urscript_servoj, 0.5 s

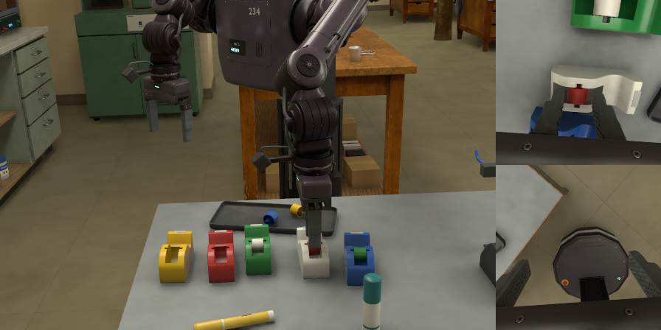R joints 136 -5 -128 97 -42 40 -166, 440 51 149, 0 0 -100, 0 -100 0, 110. L joints -47 134 7 79 -46 36 72, 503 512 66, 0 0 -100, -70 -72 0, 32. Torso joints 678. Camera 1232 1105 554, -65 -67 -35, -70 71 -4
servoj([2.3732, -0.0814, -2.2370, 1.6985, -0.7372, 0.7058, -2.9029]) # right
rq_move(0) # right
servoj([-0.8252, 2.3373, 0.1285, 1.3721, -0.8046, 0.6302, 1.2544]) # left
rq_move(182) # left
set_torso([0.678])

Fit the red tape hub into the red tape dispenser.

servoj([-0.8819, 2.3206, 0.1487, 1.3597, -0.7666, 0.6055, 1.2657]) # left
